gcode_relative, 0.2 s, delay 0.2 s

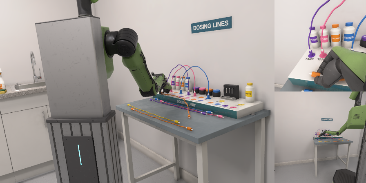R 753 -210 857, 51 44 -74, 66 -75 2, 4, tips 15 30 124, 16 54 124, 7 45 64, -10 43 56. Base. Camera -939 -472 1220, 95 26 -19, 24 -97 -9

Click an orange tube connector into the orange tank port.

G91 G1 X-0.2 Y-8.9 Z23.2 A-9.6 B0.7 C5.7 S0.0
M100 (thumb) -0.9 -5.7 2.5
M100 (index) -1.0 4.6 2.1
M100 (middle) 0.0 1.0 -1.2
M100 (ring) -1.0 1.0 -0.9
